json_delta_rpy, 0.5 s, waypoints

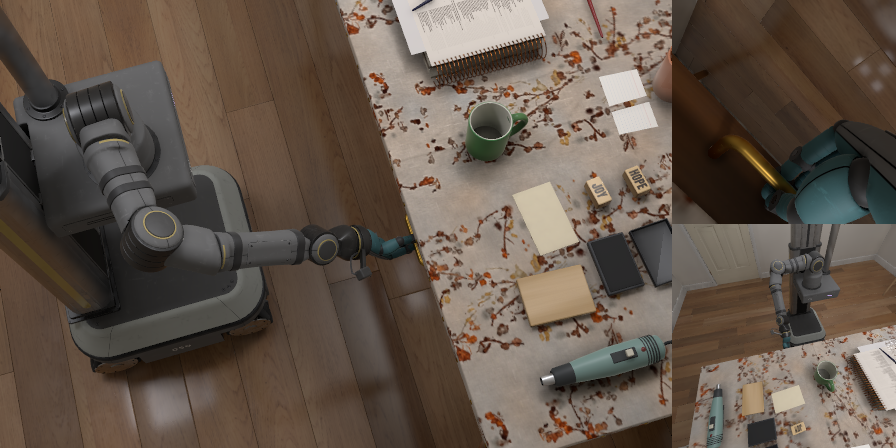R 565 -301 674, 100 0 8, 8 0 -100, 0, tips 12 37 102, 18 41 103, 3 39 101. Camera 307 -860 2372, 6 35 -94, 96 -27 -4

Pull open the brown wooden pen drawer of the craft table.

{"arm": {"position": {"x": -115.8, "y": 0.4, "z": -4.9}, "rotation": {"roll": -0.2, "pitch": 18.7, "yaw": 0.1}, "thumb": {"thumb_x": 6.1, "thumb_y": 28.3, "thumb_z": -18.2}, "index": {"index_x": -2.0, "index_y": -18.9, "index_z": -11.0}, "middle": {"middle_x": 0.9, "middle_y": -4.6, "middle_z": -3.0}}}
